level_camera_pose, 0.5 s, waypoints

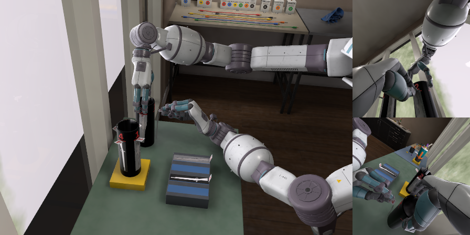R -95 654 1013, 2 100 1, -13 1 -99, 67, tips 21 11 153, 29 100 154, 5 98 154. L -15 682 1002, -99 8 7, 9 97 21, 0, tips 21 -51 153, 25 -67 154, 9 -56 78. Camera 846, 2 58 82, 100 -4 0
R476664503502600501487501401067t500500500i500500500m500500500 L496670501401508507509597521000t500500500i500500500m500500500

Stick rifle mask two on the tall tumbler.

R476664503502600500487501401052t499516499i500491499m500492499 L496671501401508507509597521000t503494499i501505498
